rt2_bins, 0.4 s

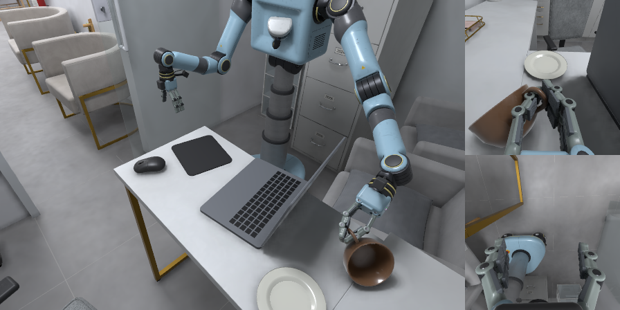R 512 -241 836, -2 0 -100, 0 -100 0, 104. L 628 686 900, 89 -1 -45, -2 -100 0, 0. Camera 1110 785 1484, -54 -56 -63, -73 69 1

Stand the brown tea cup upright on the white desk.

0 128 128 128 128 128 128 0 122 120 125 129 127 128 218
